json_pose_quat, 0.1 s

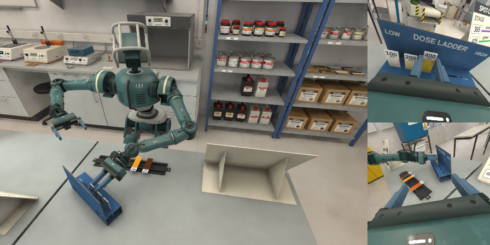R 442 -184 168, 52 82 -22, 84 -54 0, 110. L 667 78 99, 87 -41 -29, -43 -90 0, 29. Base. Camera 1051 521 751, -81 -16 -57, -21 98 2
{"right": {"position": [0.442, -0.184, 0.168], "rotation": [0.300, -0.684, -0.376, -0.549], "gripper": 0.110}, "left": {"position": [0.667, 0.078, 0.099], "rotation": [0.132, 0.782, -0.177, 0.583], "gripper": 0.029}, "base": [0.000, 0.000, 0.000]}

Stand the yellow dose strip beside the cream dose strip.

{"left": {"position": [0.667, 0.077, 0.085], "rotation": [0.132, 0.781, -0.176, 0.584], "gripper": 0.021}}
